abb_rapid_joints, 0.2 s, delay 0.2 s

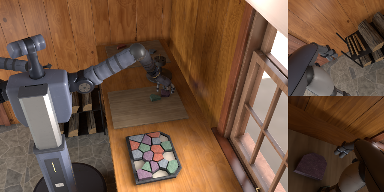R joints 1 119 -55 97 -104 49 -59, 239 -731 891, -1 1 -100, -33 -95 0, 79, tips 15 0 124, 23 94 126, 6 94 126, -10 41 66, -22 39 59. L joints 94 33 -100 136 53 -97 112, 412 83 946, 0 0 -100, -99 -15 0, 85, tips 15 3 125, 24 -97 125, 6 -97 126, -10 -40 66, -21 -39 59. Torso joints 665. Base. Camera -1251 -311 2143, 75 -14 -64, -18 -98 0
T_ROB_R: MoveAbsJ [1.4,119.4,-55.2,97.5,-104.3,49.5,-59.4], vmax, fine, tool0;
T_ROB_R: g_MoveTo 79.2;
T_ROB_R: Set_thumb [15.2,-0.3,124.4];
T_ROB_R: Set_index [23.3,93.9,125.7];
T_ROB_R: Set_middle [6.2,93.9,125.6];
T_ROB_R: Set_ring [-10.0,40.5,66.1];
T_ROB_R: Set_little [-21.6,39.1,59.3];
T_ROB_L: MoveAbsJ [94.1,32.5,-99.7,136.1,52.9,-96.8,112.1], vmax, fine, tool0;
T_ROB_L: g_MoveTo 85.1;
T_ROB_L: Set_thumb [15.4,3.3,124.6];
T_ROB_L: Set_index [24.1,-96.7,125.4];
T_ROB_L: Set_middle [6.5,-96.8,125.5];
T_ROB_L: Set_ring [-9.9,-40.1,66.0];
T_ROB_L: Set_little [-21.3,-38.6,59.4];
Set_torso [665.3];
Set_base [0.0,0.0,0.0];

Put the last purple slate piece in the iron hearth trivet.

T_ROB_R: MoveAbsJ [0.7,116.1,-52.6,92.2,-107.2,44.9,-68.4], vmax, fine, tool0;
T_ROB_R: g_MoveTo 79.4;
T_ROB_R: Set_thumb [15.3,-0.2,124.4];
T_ROB_R: Set_index [23.2,93.4,125.6];
T_ROB_R: Set_middle [6.1,94.1,125.6];
T_ROB_R: Set_ring [-10.0,40.6,65.6];
T_ROB_R: Set_little [-20.9,38.8,59.5];
T_ROB_L: g_MoveTo 85.3;
T_ROB_L: Set_thumb [15.5,3.2,124.6];
T_ROB_L: Set_index [24.0,-96.9,125.4];
T_ROB_L: Set_middle [6.4,-97.0,125.5];
T_ROB_L: Set_ring [-9.9,-40.0,65.5];
T_ROB_L: Set_little [-20.6,-38.8,58.9];
